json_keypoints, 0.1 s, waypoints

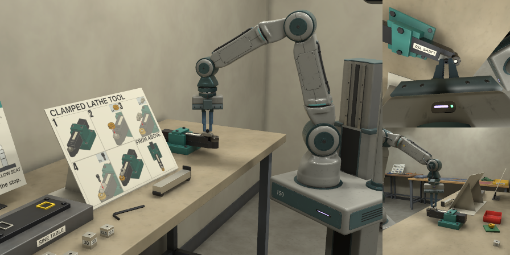R 314 -314 950, -1 1 -100, -84 55 1, 11. Base. Camera 1290 1109 1388, -52 -82 -25, -84 54 0
{"arm": {"points": [315.2, -314.8, 1070.5, 327.1, -322.0, 950.3, 301.5, -305.2, 950.6]}, "base": [0.0, 0.0, 0.000]}

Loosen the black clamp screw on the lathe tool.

{"arm": {"points": [314.8, -317.5, 1070.9, 324.4, -316.0, 950.9, 304.6, -319.1, 950.9]}, "base": [-0.4, 0.0, 0.000]}
